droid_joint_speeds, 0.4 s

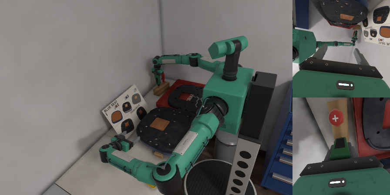R joints 83 33 -91 40 90 -83 -79, 783 -434 902, 0 -1 -100, -100 8 0, 42. L joints 52 86 -65 93 163 -80 -101, 474 424 1038, 0 -96 -26, 100 0 0, 90. Torso joints 641. Base. Camera -120 1047 1877, 49 -67 -56, -84 -53 -10

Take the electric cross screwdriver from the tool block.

[0.05, 0.03, 0.02, 0.05, -0.01, -0.06, 0.02, 0.71, 0.00, 0.00, 0.00, 0.00, 0.00, 0.00, 0.00, 0.19, 0.000, 0.000, 0.000, 0.000]
